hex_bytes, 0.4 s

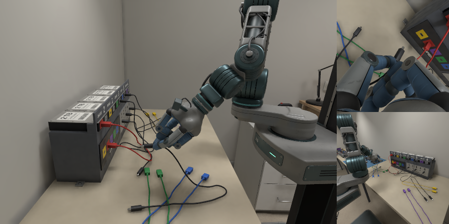R -22 290 547, -69 72 -4, -5 1 100, 0, tips 0 -5 155, -23 0 95, 0 10 155, 16 0 125. Base. Camera 434, 1 33 95, 100 -3 0

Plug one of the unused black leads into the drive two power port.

7FC8077D7800800800FFF800800800800800800800800800800800800800800800
